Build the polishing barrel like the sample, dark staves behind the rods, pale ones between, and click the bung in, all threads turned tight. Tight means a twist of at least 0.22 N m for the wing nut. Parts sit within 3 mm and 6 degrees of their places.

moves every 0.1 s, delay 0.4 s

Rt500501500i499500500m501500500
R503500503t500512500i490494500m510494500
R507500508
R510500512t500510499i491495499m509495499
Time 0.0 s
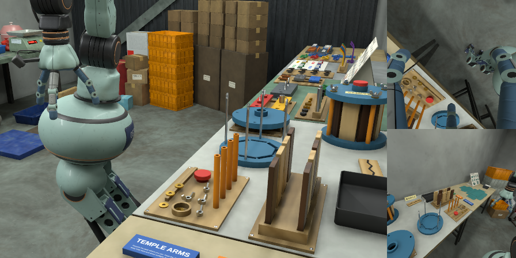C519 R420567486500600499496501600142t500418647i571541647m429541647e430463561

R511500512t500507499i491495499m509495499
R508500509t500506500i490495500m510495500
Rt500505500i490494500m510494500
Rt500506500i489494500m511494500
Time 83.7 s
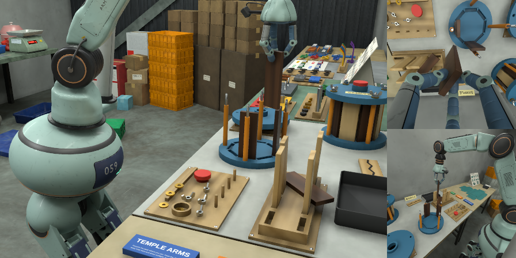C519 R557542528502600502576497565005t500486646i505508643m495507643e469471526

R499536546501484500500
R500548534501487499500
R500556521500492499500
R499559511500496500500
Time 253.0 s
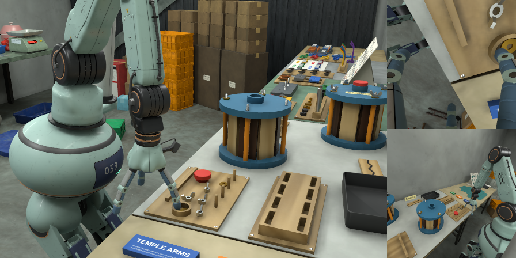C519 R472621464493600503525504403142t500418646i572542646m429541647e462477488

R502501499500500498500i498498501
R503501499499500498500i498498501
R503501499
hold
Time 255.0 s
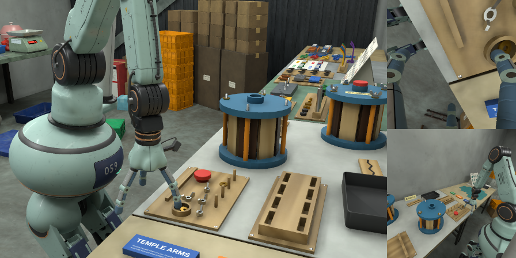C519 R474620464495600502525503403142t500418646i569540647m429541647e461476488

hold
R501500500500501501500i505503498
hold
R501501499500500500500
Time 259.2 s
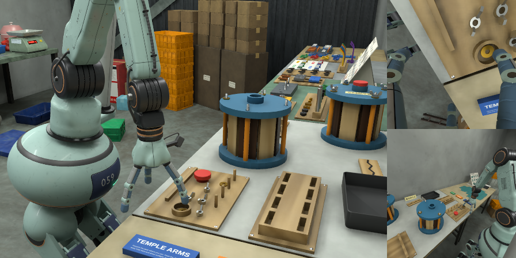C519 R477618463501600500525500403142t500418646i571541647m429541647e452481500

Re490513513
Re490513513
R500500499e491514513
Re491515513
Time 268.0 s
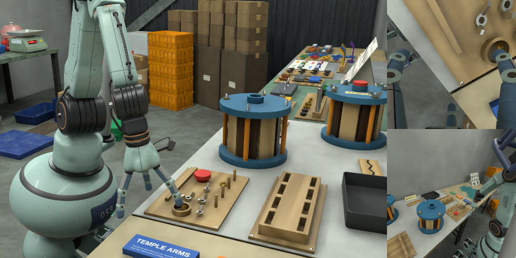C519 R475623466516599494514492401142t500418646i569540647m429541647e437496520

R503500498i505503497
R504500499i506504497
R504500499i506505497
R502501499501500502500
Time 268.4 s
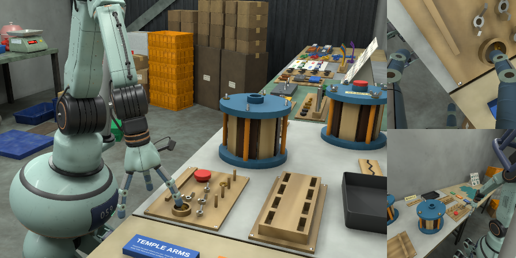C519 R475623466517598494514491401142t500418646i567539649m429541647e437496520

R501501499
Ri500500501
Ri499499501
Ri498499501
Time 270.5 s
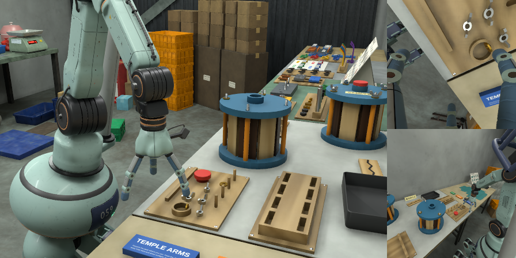C519 R479612465500600500515501401142t500418646i571541647m429541647e437496519

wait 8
R501500499500501500500t500507500i493497500m506496499
R503500499500502500500t500513500i489494500m510494499
R504500499500502499500t500512500i490494500m509494499
R505500498501503498500t500509500i491494500m509494500
R506500498501503499500t500506500i490494500m511494500
R506500498501503499500t500505500i490495500m511494500
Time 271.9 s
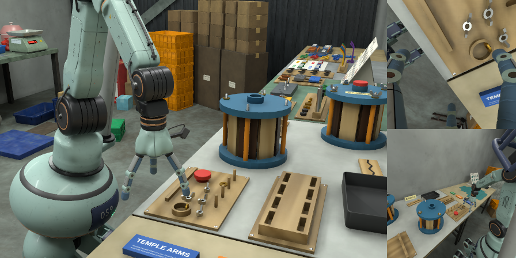C519 R479612465500600501514501401139t500422647i567539647m434539647e438496519

R506500498501504499500t500505500i490495500m510494500
R506501498501504498500t500506500i490494500m510494500
R506501498500503498500t500508500i490494500m511494500
R506500498500503499500t500509500i490494500m510494500
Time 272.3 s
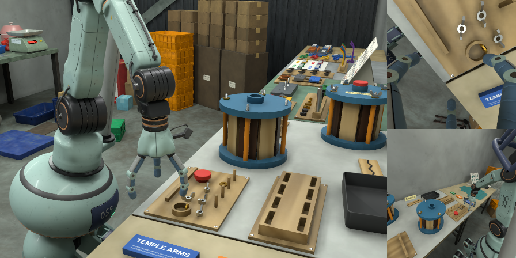C519 R481612464501600502510501401110t500435647i554531647m446531647e439497518

R506500499501503499500t500509500i490494500m510494500
R506500498501503499500t500509500i490494500m510494500
R506500498501504499500t500508500i489494500m510494500
R506500498501504499500t500511500i489494500m511494500
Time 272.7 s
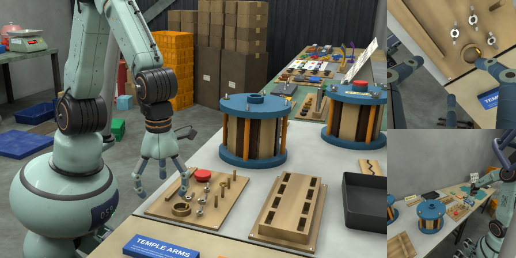C519 R484612463504600502505502400087t500443647i542524647m459524647e440497517

R506500498501503498500t500512500i489494500m511494500
R506500498501503498500t500512500i489494500m511494500
R505500498501503499500t500512500i489494500m511494500
R505500499501503499500t500513500i495497500m505497500
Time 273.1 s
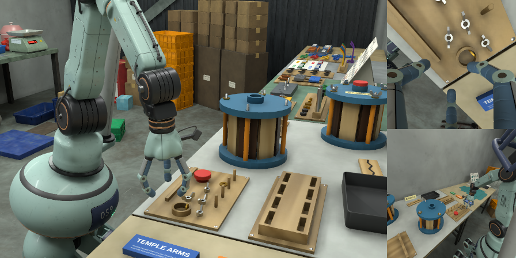C519 R486612462505600504500504400061t500454647i530517647m470517647e441498515

R506500499501503499500t500513500i495497500m504497500
R506500498501503499500t500510499i498499499m501499499
R506501498501503499500t500508496i486492493m514492493
R506501498501504499500t500504500i499499500m501499500
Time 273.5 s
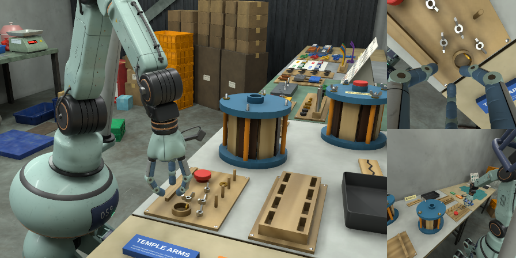C519 R489612462507600505495505400032t500469647i518510647m483510647e442498514

R506500498501504499500t500508497i489494495m510494495
R505500498501503499500t500517492i481489487m518490487
R506500498501503498500t500499501i505503502m495503502
R506500498501503498500t500494504m492506505
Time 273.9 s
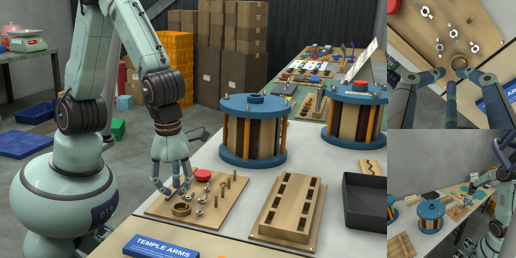C519 R492612461509599506490507401011t500483645i510506644m490506644e443499512

R506500498501503499500
R506500499501503499500
R506500499501504499500
R505501498501504499500
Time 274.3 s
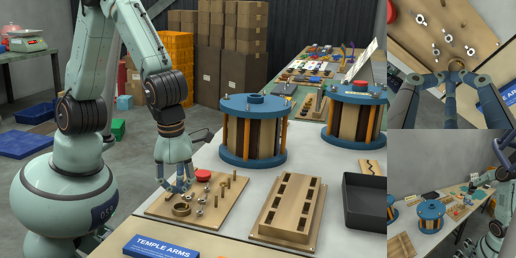C519 R494612460512599507486509401004t500488644i508504644m492504643e444499511

R504502498501503499500
R504502499501502499500
R503502499
R502503499
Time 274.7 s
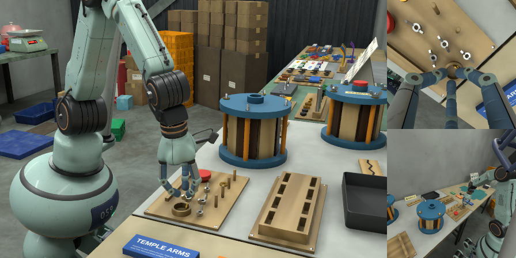C519 R497612460513599508481510402016t500484646i514508646m486508647e445500510

R501503500
R500503500500501500500
R500503500
R500503500
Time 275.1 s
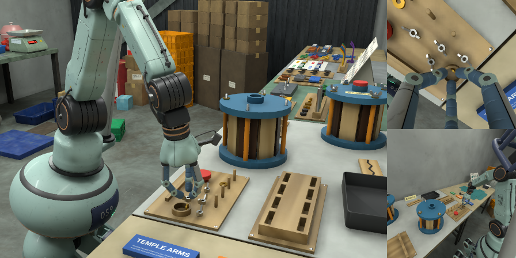C519 R498613459515599509478512403017t500484647i514508646m486508647e446500509

R500503500
R500503500
R500502500
R500501500
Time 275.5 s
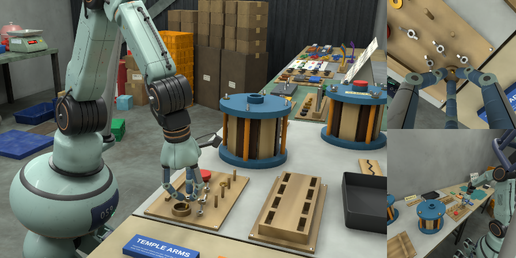C519 R498614459515599509477512403017t500484647i514508646m486508647e447501508

R500501500
hold
hold
hold
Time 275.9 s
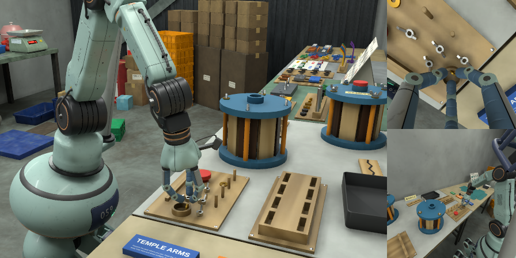C519 R499616459515599509477512403017t500484647i514508646m486508647e447501508

R499501500t500503499i497498499m503498499
R499503500500500499500t500508497i491494495m510494495
R499505500t500503499i496497498m505497498
R500505500500500499500t500507497i491495495m510495495
R500505500500500499500t500496502i504503503m495503503
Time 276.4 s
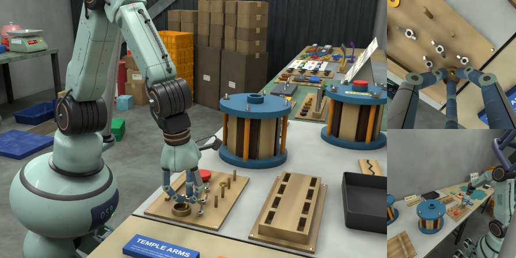C519 R498616459515599509477512403016t500484647i514508646m486508647e447501508

R500505500t500496502
R500504500
R500503500
R500502500
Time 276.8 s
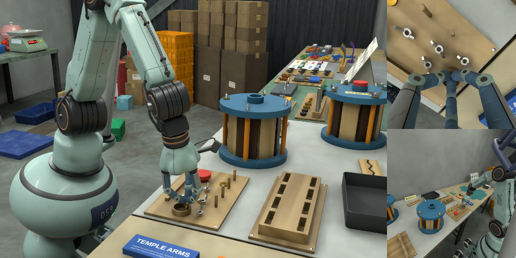C519 R498618459516598509478512403001t500490644i507504643m494503643e448501507

R500502500
hold
hold
Rt500505500i496498500m505498500
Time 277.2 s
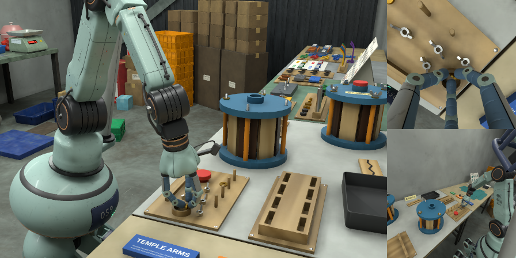C519 R498619459516598509478512403012t500486646i512507646m488507647e448502506

hold
Rt500505500m505497500
Rt500505500i496498500m505497500
Rt500505500i496498500m501499499
Rt500501499i499500499m503498498
Rt500503498i495497497m507496496
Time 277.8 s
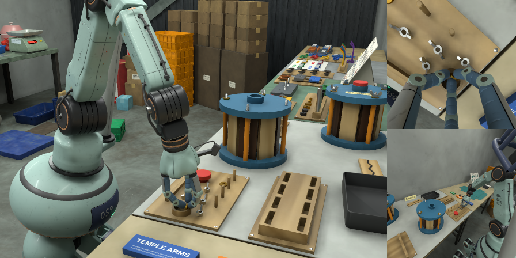C519 R498619459516598509478512403007t500489647i510506646m491506647e448502506

Rt500505496i491495494m511494494
Rt500506496
Rt500505497i491496495
Rm509496495
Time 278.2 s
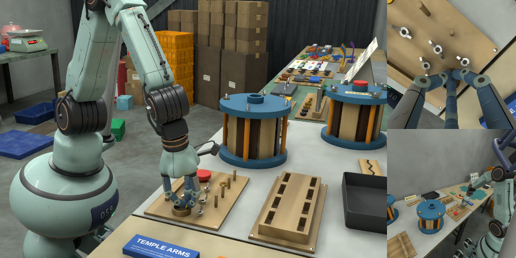C519 R498619459516598509478512403002t500493647i509505647m492504647e448502506

Ri491497495
hold
hold
R500500500m510497495
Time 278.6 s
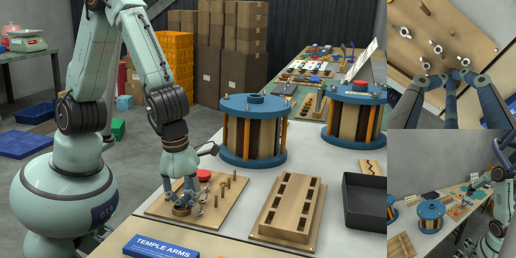C519 R498620459516598509478512403000t500495645i508503645m494503646e448502506

R500499500
R500498500
R500496500
R499495500t500503499i490498495m510497494
R499496500
R500497500
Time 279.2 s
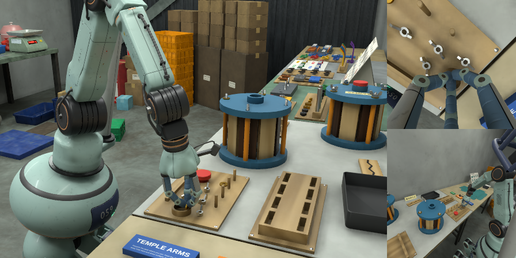C519 R498619459516598509478512403000t500495645i508503645m494503646e448502506

hold
R500500500m511496494
hold
hold
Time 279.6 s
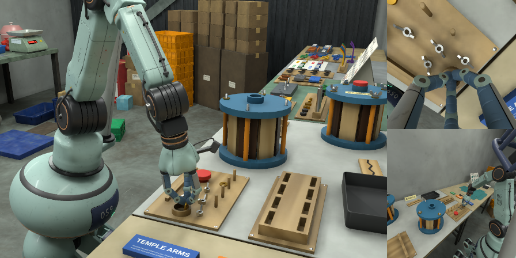C519 R498617459516598509478512403000t500496645i508504645m494503646e447501507

hold
R500497500t500502499
R499494500
R499492500i490498495
R499491500m511497494
R500490501
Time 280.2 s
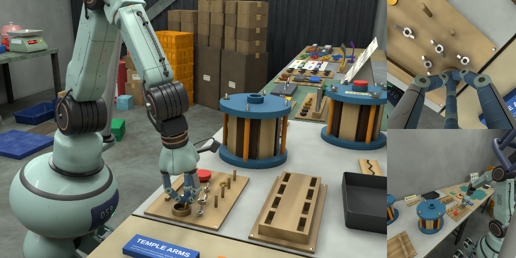C519 R498617459516598509478512403000t500496645i508504645m494503646e447501507

R500490502
R502492504500500501500
R505495508500500503500
R508498515501499505500i489498495
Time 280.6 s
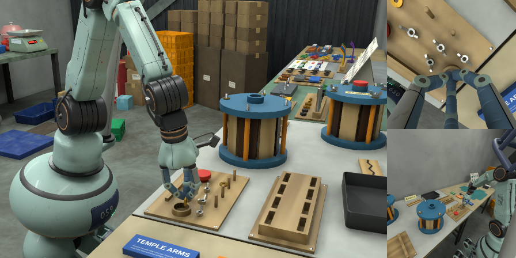C519 R498613459516598509478512403000t500495645i508504645m494503646e446500509

R511499521501499506500
R514500527501500507500
R516500531501500508500
R518501533502499509500
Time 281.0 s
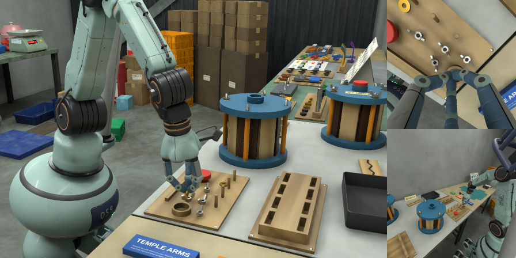C519 R499611463512599509478512403000t500495645i508504645m494503646e445500511

R518501534502499510500
R518500534502500510500t500501499
R518500533502500509500m512497494
R518500533502499509500
